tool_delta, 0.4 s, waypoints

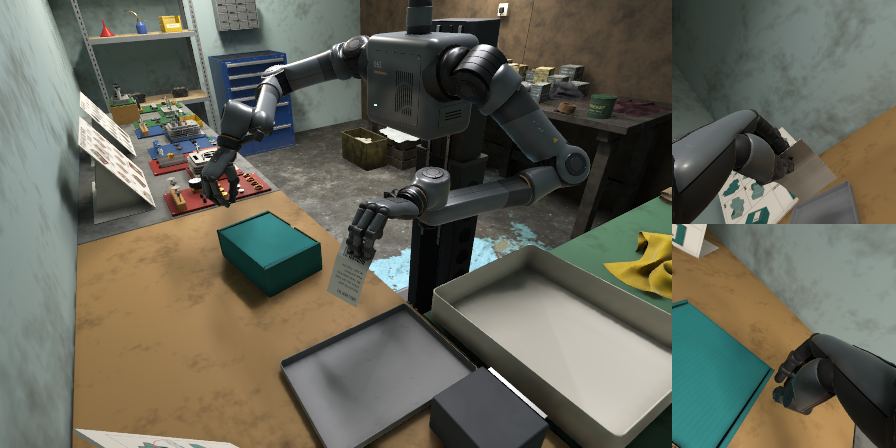R -310 446 921, 11 99 0, -69 7 -72, 5, tips 17 36 123, 24 58 125, 6 57 124, -14 58 121. L 23 404 597, -50 69 -53, 52 72 45, 0, tips 17 -41 123, 24 -55 124, 6 -54 125, -13 -50 120. Base. Camera 597, -2 50 86, 100 5 0

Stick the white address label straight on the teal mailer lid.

R500500501500500500501t500499500i500500500m500500500r500500500 L596499495503499499500t502494498i500505498m500503498r500500500 B500500500
